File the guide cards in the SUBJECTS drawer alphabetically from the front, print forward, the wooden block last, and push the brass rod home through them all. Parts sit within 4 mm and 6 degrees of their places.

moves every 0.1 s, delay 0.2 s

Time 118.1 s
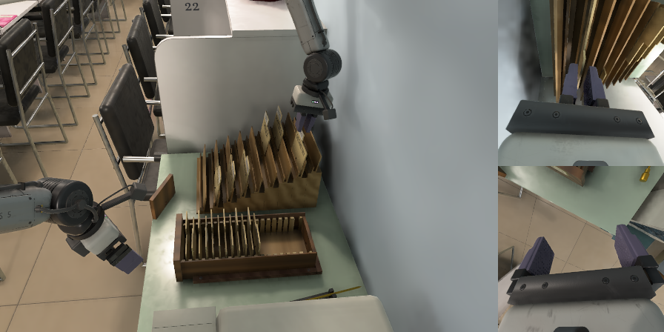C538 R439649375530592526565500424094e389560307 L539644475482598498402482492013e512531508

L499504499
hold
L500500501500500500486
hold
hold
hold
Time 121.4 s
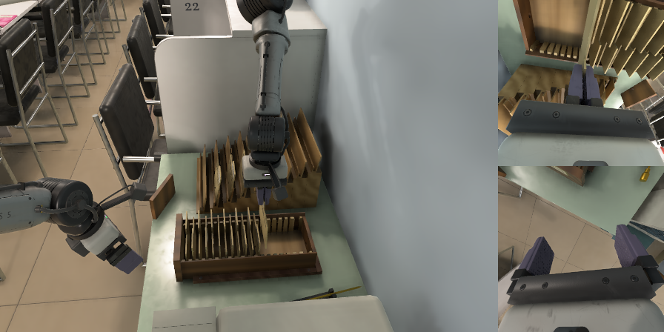C538 R439649375530592526565500424094e389560307 L510657419500600500400500492003e510559483

L501514501500500499500
L500519501e497508491
L500522501
L501525500
L500528500
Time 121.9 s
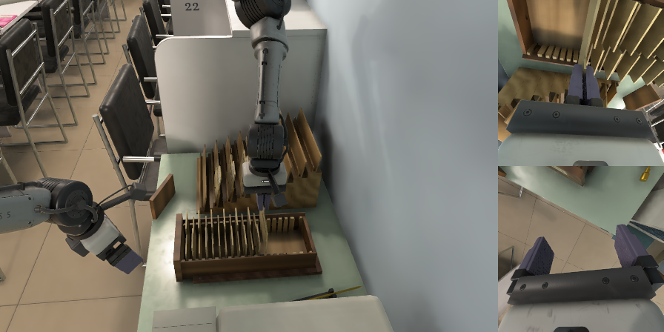C538 R439649375530592526565500424094e389560307 L510663419500600500400500492003e509562481

L499525500
L499519500500500500511
L500509500
hold
L501500500
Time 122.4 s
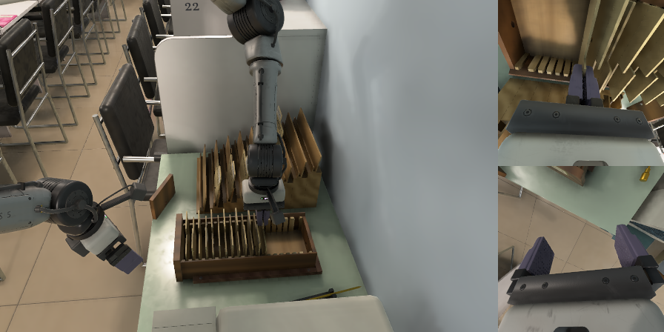C538 R439649375530592526565500424094e388560307 L510675419500600500400500492003e505569475

hold
hold
hold
hold
L500499500
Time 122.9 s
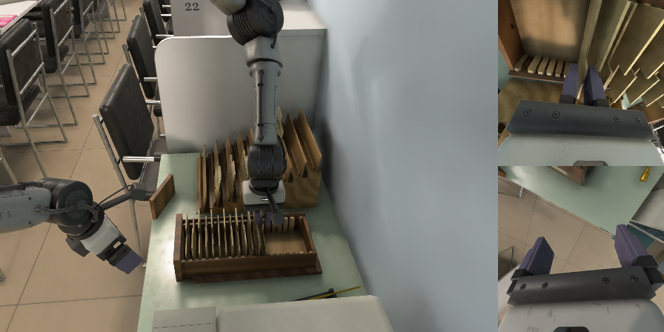C538 R439649375530592526565500424094e388560307 L510675419500600500400500492014e505569474

L500494500
L500487501
L500477504
L499469508500500501500
L497470520500500503500
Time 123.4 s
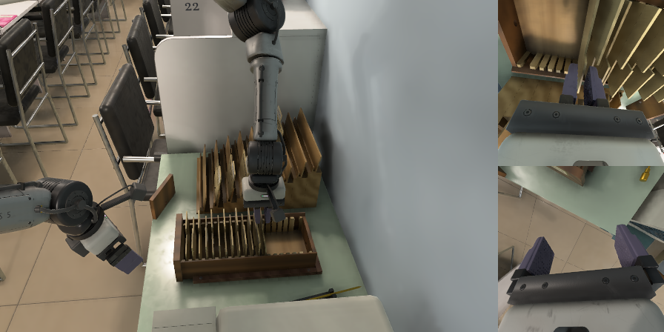C538 R439649375530592526565500424094e388560307 L510671419500600500400500492014e506568476

L494477533500500505500
L491483543500500506500
L491486547499500506500
L491487547499500506500
L491488547499500506500
